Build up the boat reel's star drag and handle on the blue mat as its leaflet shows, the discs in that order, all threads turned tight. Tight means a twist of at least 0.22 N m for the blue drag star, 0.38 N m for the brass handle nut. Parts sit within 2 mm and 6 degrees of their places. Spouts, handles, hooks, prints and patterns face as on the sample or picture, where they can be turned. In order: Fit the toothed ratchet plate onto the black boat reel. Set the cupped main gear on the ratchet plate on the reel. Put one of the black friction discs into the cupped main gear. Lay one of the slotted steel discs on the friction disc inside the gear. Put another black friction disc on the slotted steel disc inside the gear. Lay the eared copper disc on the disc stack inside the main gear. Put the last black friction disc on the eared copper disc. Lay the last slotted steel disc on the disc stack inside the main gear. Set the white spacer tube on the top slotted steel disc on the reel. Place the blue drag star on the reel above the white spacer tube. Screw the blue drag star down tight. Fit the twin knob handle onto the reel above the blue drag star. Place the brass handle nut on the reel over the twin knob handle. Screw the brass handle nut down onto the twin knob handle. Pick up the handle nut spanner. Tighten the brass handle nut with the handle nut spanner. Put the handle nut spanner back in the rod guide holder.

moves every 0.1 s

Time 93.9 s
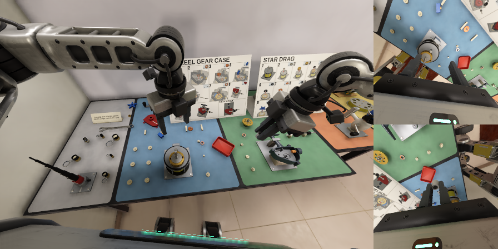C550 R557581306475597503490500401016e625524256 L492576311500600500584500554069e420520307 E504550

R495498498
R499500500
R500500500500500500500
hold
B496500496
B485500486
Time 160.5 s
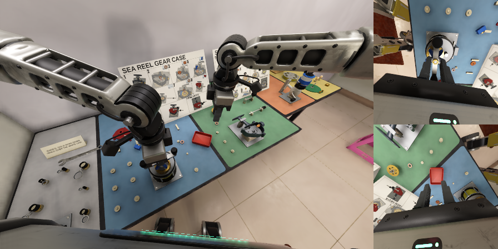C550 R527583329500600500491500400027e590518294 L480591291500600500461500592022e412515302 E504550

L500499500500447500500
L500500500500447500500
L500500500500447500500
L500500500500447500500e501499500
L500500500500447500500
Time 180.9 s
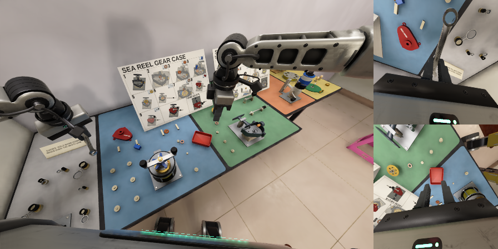C550 R527583329500600500491500400027e590518294 L406596316485598516427500431013e371529251 E504550

L520490503500532500500
L520491503499532500500
L521491502499532500500
L521490502500532499500
L521490501500532499500e501495505
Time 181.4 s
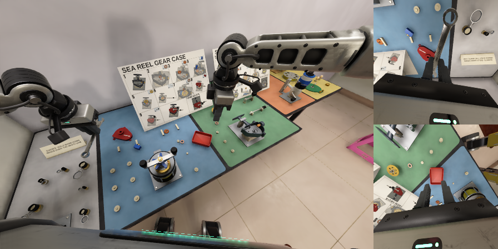C550 R527583329500600500491500400027e590518294 L419590317498598521400500492013e372528252 E504550

L521491501499532500500e503494508
L520491500499532500500e503495509
L520491500500532500500e503497509
L520490499500532500500e504495509
L520490498500533500500
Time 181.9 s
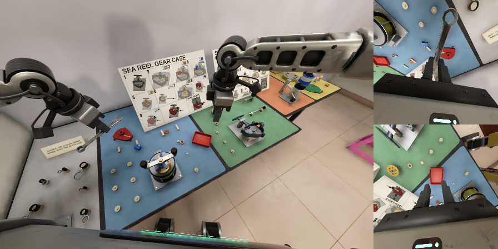C550 R527584329500600500491500400027e590518294 L430585317510598518414500550013e373526257 E504550

L520490498500533500500
L521491498499532500500
L521491497499532501500
L520491496500532501500
L520490496500532500500
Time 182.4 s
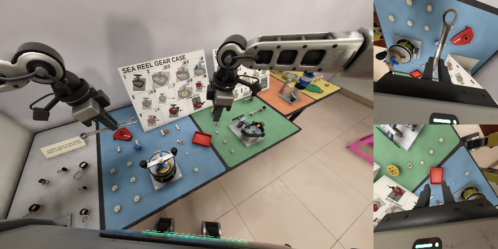C550 R527583329500600500491500400027e590518294 L441580315517598508459500591013e376523265 E504550

L520490496500532500500
L520491496500532500500e511489519
L520491495500532500500e513488520
L520491495500532500500e513491520
L520493495500532500500e514495521
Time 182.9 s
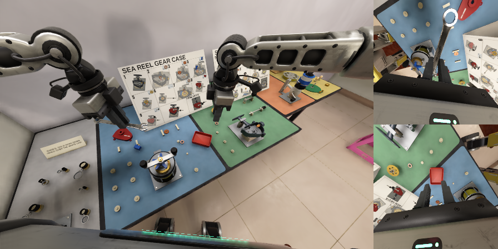C550 R527583329500600500491500400027e590518294 L451575313519598497513500599013e382518276 E504550

L520495495500532501500e515497522
L521499495500532501500e516496522
L521502495500532500500e517496521
L520508495501532500500e519499521
L519515495501531500500e520503521
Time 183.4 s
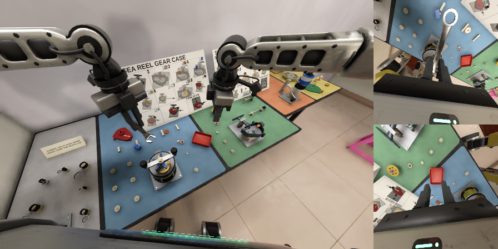C550 R527584329500600500491500400027e590518294 L463575310513598487568500573013e392517288 E504550

L516527496500525500500e518509519
L512536497500518500500
L506532498500510500500
L502521499
L500510500
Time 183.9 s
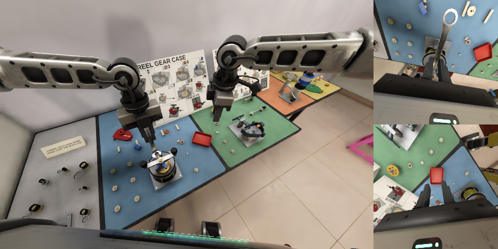C550 R527584329500600500491500400027e590518294 L469590309507598484589501545013e398523295 E504550

L500502500501500500500
L500499500
hold
L500499500499500499500
L500499500496501498500
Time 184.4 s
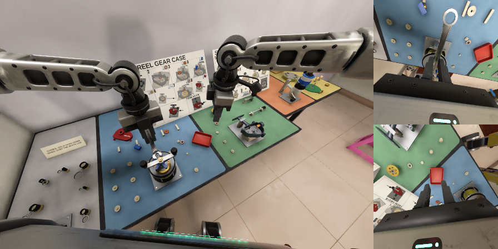C550 R527584329500600500491500400027e590518294 L469591309508598484589500545013e398523295 E504550

L501498499494501497500
L502499498496500498500
L502500496
L503500495
L503500496
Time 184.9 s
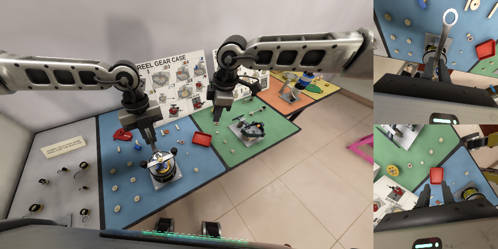C550 R527584329500600500491500400027e590518294 L470591307511597479590500544013e398524295 E504550

L503500496
L503500496
L503500496
L503500497
L502499498
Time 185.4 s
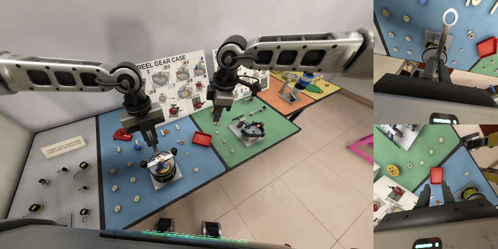C550 R527584329500600500491500400027e590518294 L472591305511597479590500544013e399524296 E504550

hold
hold
L500500500
L500500500500501500500
L502500501500504500500
L504500502500507500500
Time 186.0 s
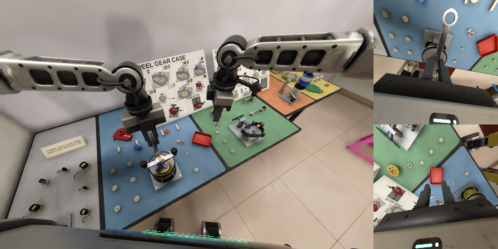C550 R527584329500600500491500400027e590518294 L473591305510597478591500540013e399524296 E504550

L504500502500509500500
L505500502500510500500
L506499502500510500500
L506499502501510500500
L506499502501510499500
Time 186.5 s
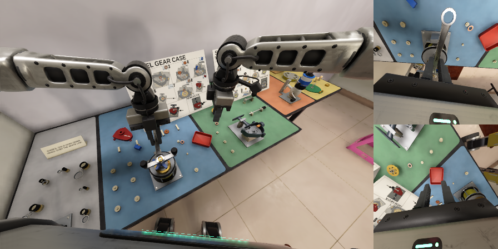C550 R527584329500600500491500400027e590518294 L475591306506597477596501526013e404524299 E504550

L506499502500510499500e508496505
L507499502500510499500
L507499502501511499500
L507499501501511499500
L507499501500510499500
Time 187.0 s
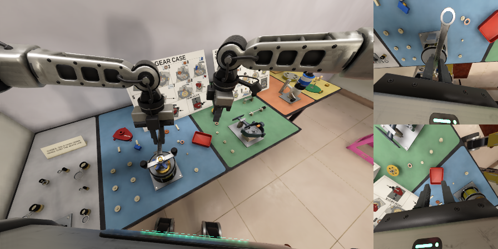C550 R527584329500600500491500400027e590518294 L477591307501597476600501508013e408523302 E504550

L508499501500510499500
L510499501501512498500
L501500500500500500500
hold
hold
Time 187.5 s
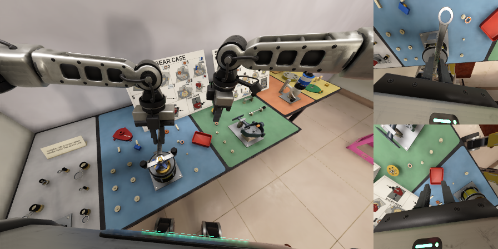C550 R527584329500600500491500400027e590518294 L477591307499597475600503506013e409524302 E504550

hold
hold
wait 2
L500500500501498500500
L498500500501494500500
L497499500500495500500
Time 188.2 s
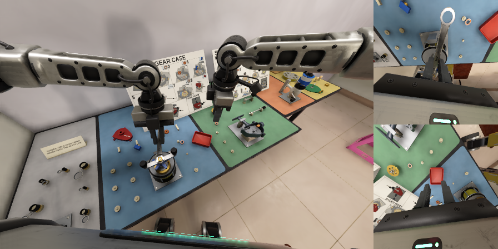C550 R527584329500600500491500400027e590518294 L477591306500597475599502510013e408523302 E504550

L498497500
L499491500
L500486499
L500490500
L500496500
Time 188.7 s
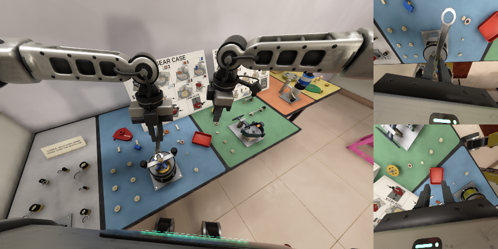C550 R527584329500600500491500400027e590518294 L476587307500597475599503512013e408522301 E504550

hold
L500500500
L500500500500499500500
L497499501500496498500
L494497502501491497500
L488498503501482498500
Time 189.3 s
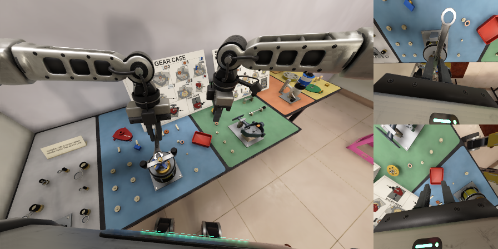C550 R527584329500600500491500400027e590518294 L475586307504597476598500519013e404522299 E504550

L484500504500475499500
L482502504500471500500
L480503505500469500500e478499480
L479503505500469500500
L480503505500469500500
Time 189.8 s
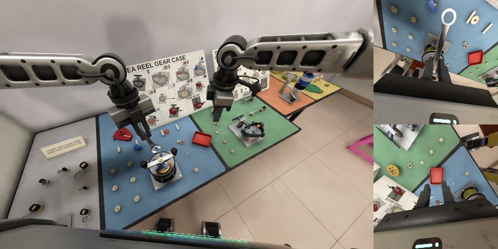C550 R527584329500600500491500400027e590518294 L465587309517597482574499567013e391522289 E504550

L480504505500468500500
L480504505500468500500
L480504505500468500500
L480504505500469500500
L479504505499469500500
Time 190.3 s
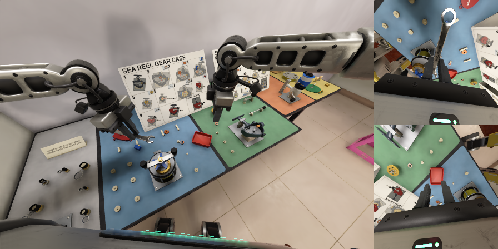C550 R527584329500600500491500400027e590518294 L454589312524597495523499597013e381525276 E504550

L480504505499468500500
L480505505500468501500
L480504504500468501500e491500480
L480504504500468500500
L480504504500468500500
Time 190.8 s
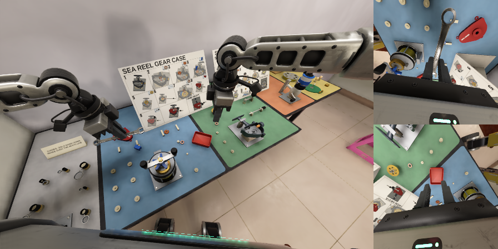C550 R527584329500600500491500400027e590518294 L443592315523597509463500593013e375527264 E504550

L479505503500469500500
L479504502500468500500
L480504502500468500500
L480504502500468500500
L480504501500468500500
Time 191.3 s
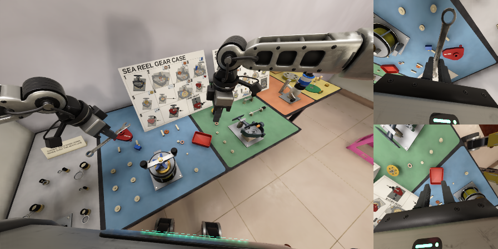C550 R527584329500600500491500400027e590518294 L431594316514597521416500555013e373528256 E504550

L480504500500468500500
L479504500500468500500
L479504500499468500500
L480505499499468500500
L480505499500468500500
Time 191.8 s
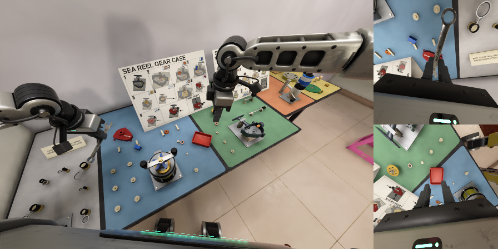C550 R527584329500600500491500400027e590518294 L420597316500597524400500497013e372529251 E504550

L479504498500468501500
L479504498500468500500
L480504498500468500500
L480504497500468500500
L479504497500468500500
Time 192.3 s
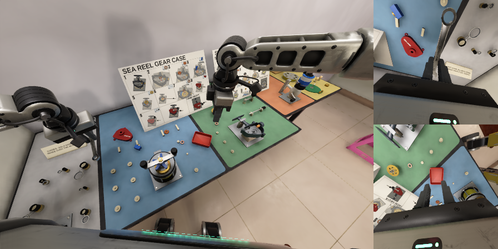C550 R527584329500600500491500400027e590518294 L409599315486597520420500440013e371530250 E504550

L479505496500468500500
L480505496500468500500
L480505497500469500500
L480507497500469500500
L479509496499468500500
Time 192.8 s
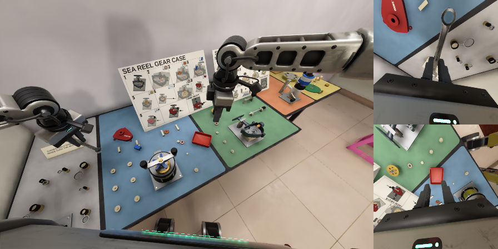C550 R527584329500600500491500400027e590518294 L397603313477597508468500405013e372530251 E504550

L479511497500468500500
L480514497500468500500
L480519496500468500500
Re500500499 L481524496500469500500e502499509
L483532497500474500500
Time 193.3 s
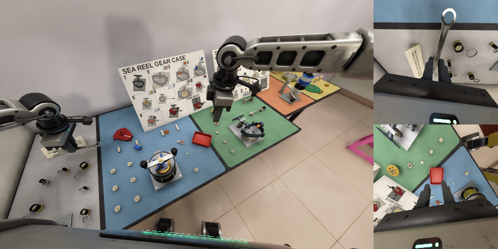C550 R527584329500600500491500400027e590518294 L386612311477597493529499404013e372531254 E504550

L487536499501480500500
L492530498500488500500
L497518499
L500509500
L501504500
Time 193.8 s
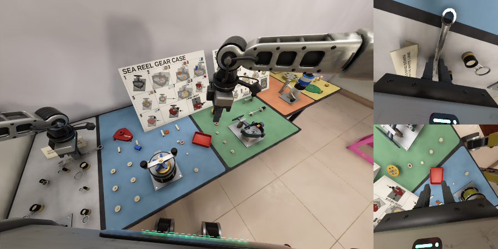C550 R527584329500600500491500400027e590519294 L382625310479597488547500412013e374533260 E504550

L500502500500500500500
hold
hold
L500500500
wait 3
L500501500500500500513
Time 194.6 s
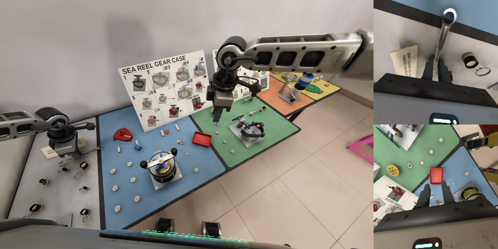C550 R527584329500600500491500400027e590519294 L382626310479597489547500412013e374533260 E504550

hold
L500495500
L500486500
L500473500
L500463500
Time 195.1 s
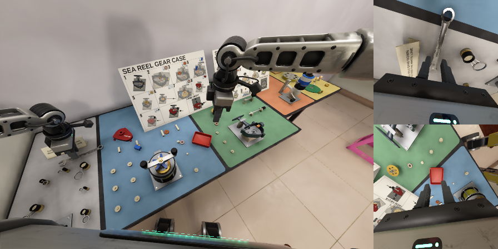C550 R527584329500600500491500400027e590519294 L382622310479597489547500412026e373532257 E504550

L500459500
L500461500
L500471500
L499481500
L499491500
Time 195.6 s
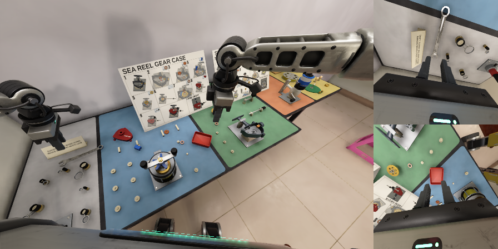C550 R527584329500600500491500400027e590519294 L382602310479597489547500412026e371530251 E504550

L500498500
hold
hold
hold
hold
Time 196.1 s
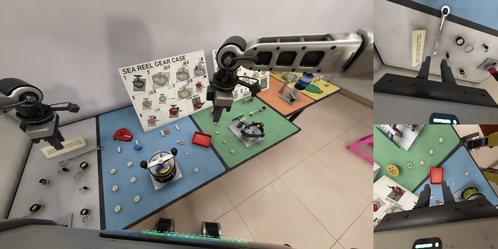C550 R527584329500600500491500400027e590519294 L382601310479597489547500412026e371529251 E504550

hold
hold
hold
